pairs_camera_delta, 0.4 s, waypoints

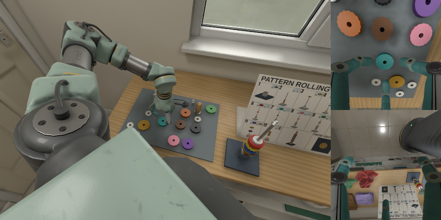R 536 243 102, 0 61 79, -67 -59 45, 142, tips 0 -82 147, 71 41 147, -71 41 147. L -4 30 762, 0 61 79, 26 76 -59, 62, tips 0 39 141, 34 -20 141, -34 -19 141. Base. Head 48 52. Camera 695, 0 -61 -79

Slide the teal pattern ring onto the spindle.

R: position x=+0 y=+0 z=+0 | L: position x=-8 y=+24 z=+39 rotation rx=+0.2 ry=+0.0 rz=+0.0 grip=-1 thumb thumb_x=+0 thumb_y=+0 thumb_z=+0 index index_x=+0 index_y=+0 index_z=-1 middle middle_x=+0 middle_y=+0 middle_z=+0 | base forward=+0 left=+0 turn_left=+0.0
